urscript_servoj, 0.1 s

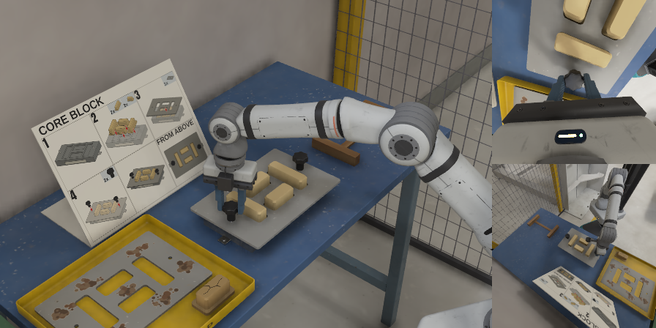R joints -51 43 63 0 74 -96, 481 515 88, 0 0 -100, -54 -84 0, 37. Torso joints 357. Base. Camera -713 848 1124, 77 -24 -59, -30 -95 -1
servoj([-0.8849, 0.7445, 1.1012, 0.0022, 1.2978, -1.6842])
rq_move(170)
set_torso([0.357])
set_base([0.000, 0.000, 0.0000])

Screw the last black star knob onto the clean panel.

servoj([-0.8839, 0.7407, 1.1107, 0.0032, 1.2907, -1.1534])
rq_move(193)
set_base([0.000, 0.000, -0.0001])
